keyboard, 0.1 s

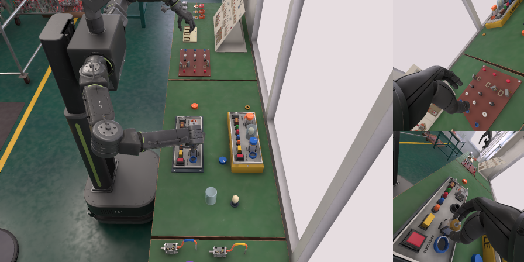R -7 1032 865, 0 100 0, 13 0 99, 28, tips 10 19 104, 21 58 105, 5 61 106, -8 35 49, -18 34 44. L -49 899 1543, 0 100 0, -96 0 26, 36, tips 13 -15 105, 20 -64 106, 6 -64 105, -9 -34 55, -18 -33 50. Base. Camera 1090, 0 74 68, 100 -1 0

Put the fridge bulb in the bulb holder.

R> z9 thumb 1 1 0 index -1 0 0 little 0 -1 1
